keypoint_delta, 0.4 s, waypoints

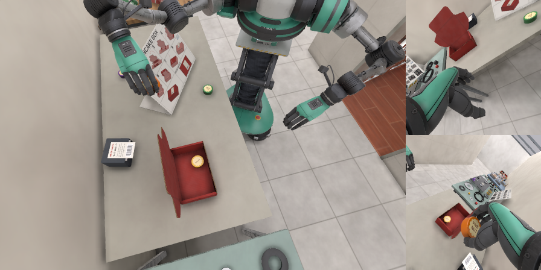R -179 452 380, 7 99 -9, 50 -11 -86, 50, tips 15 14 125, 21 79 126, 3 79 126, -13 72 121, -28 74 109. L 374 703 386, 0 100 -1, 94 0 34, 80, tips 14 0 124, 21 -94 126, 4 -95 126, -12 -95 121, -27 -94 108. Base. Camera 1639, -3 91 41, 100 3 0

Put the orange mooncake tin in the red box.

R499500500507499487493502512t501520497i499488498m501491497l500500500 L501500500495499499503499502t500500500i500500500m500500500r500500500l500498500 B557564509
